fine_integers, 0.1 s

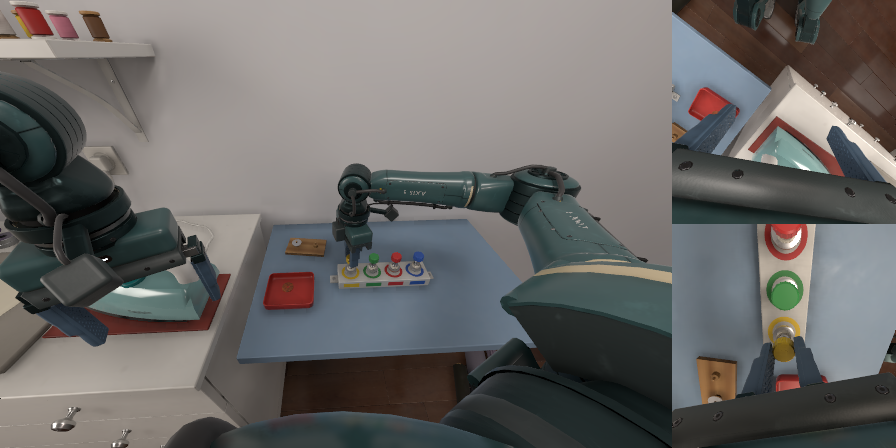R 437 -265 84, 0 0 -100, -98 20 0, 24. L 343 75 247, 0 0 -100, 0 100 0, 110. Base. Camera 106 -41 494, 70 -38 -61, -48 -88 0
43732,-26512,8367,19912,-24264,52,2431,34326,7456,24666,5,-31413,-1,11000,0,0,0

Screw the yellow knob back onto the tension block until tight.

43728,-26509,8378,19689,-24448,54,1641,34328,7462,24670,7,-31414,1,11000,1,14,4
